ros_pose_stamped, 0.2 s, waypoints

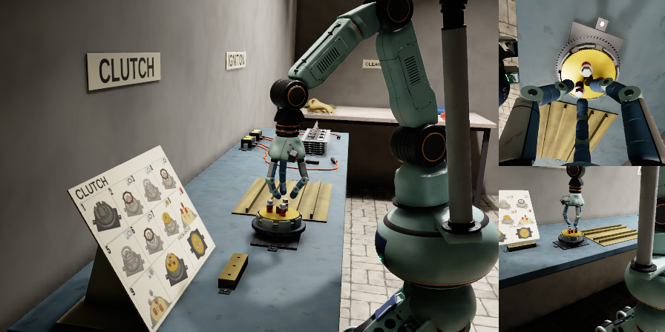R 326 185 116, -1 -1 -100, 96 -29 0, 26, tips 0 -21 147, 19 11 147, -18 11 147. Base. Camera 260 1390 476, 13 -96 -24, -99 -14 3
pose: {position: {x: 0.3263, y: 0.1855, z: 0.1162}, orientation: {x: 0.803, y: 0.595, z: -0.004, w: 0.001}}
gripper: {position: 0.0263}
thumb: {thumb_x: 0.0000, thumb_y: -0.0211, thumb_z: 0.1467}
index: {index_x: 0.0186, index_y: 0.0106, index_z: 0.1468}
middle: {middle_x: -0.0177, middle_y: 0.0111, middle_z: 0.1467}
base: {forward: 0.0000, left: 0.0000, turn_left: 0.000}

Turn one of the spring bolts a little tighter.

pose: {position: {x: 0.3263, y: 0.1805, z: 0.1161}, orientation: {x: 0.702, y: 0.712, z: -0.002, w: -0.003}}
gripper: {position: 0.0268}
thumb: {thumb_x: 0.0000, thumb_y: -0.0207, thumb_z: 0.1458}
index: {index_x: 0.0194, index_y: 0.0103, index_z: 0.1463}
middle: {middle_x: -0.0177, middle_y: 0.0110, middle_z: 0.1468}
base: {forward: -0.0001, left: -0.0002, turn_left: 0.000}
